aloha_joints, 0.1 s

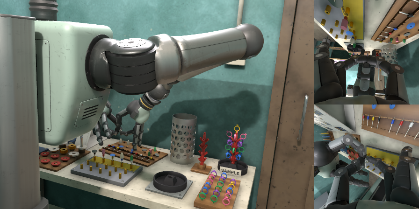R joints 107 40 -123 121 -25 9 -105, 451 -2 141, 0 64 -77, 8 -76 -64, 7, tips 0 -14 146, 23 89 140, 0 10 147, -23 89 140. L joints 99 46 -119 119 -25 10 -18, 449 14 123, -1 -71 -71, 100 0 -1, 0, tips 0 8 129, 23 -90 139, 0 -4 131, -23 -90 139. Torso joints 718. Base. Camera -531 -540 500, 91 36 -22, 38 -92 5
[1.720, 0.806, -2.073, 2.086, -0.436, 0.169, -0.309, 0.00, 0.000, 0.008, 0.129, 0.023, -0.090, 0.139, 0.000, -0.004, 0.131, -0.023, -0.090, 0.139, 1.871, 0.700, -2.148, 2.104, -0.443, 0.151, -1.824, 0.05, 0.000, -0.014, 0.146, 0.023, 0.089, 0.140, 0.000, 0.010, 0.147, -0.023, 0.089, 0.140, 0.718, 0.000, 0.000, 0.000]

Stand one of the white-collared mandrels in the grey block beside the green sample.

[1.722, 0.806, -2.073, 2.087, -0.437, 0.167, -0.308, 0.00, 0.000, 0.005, 0.125, 0.023, -0.090, 0.139, 0.000, -0.002, 0.130, -0.023, -0.089, 0.139, 1.870, 0.697, -2.148, 2.103, -0.445, 0.150, -1.823, 0.06, 0.000, -0.016, 0.146, 0.023, 0.089, 0.139, 0.000, 0.012, 0.147, -0.023, 0.089, 0.139, 0.718, 0.000, 0.000, 0.000]
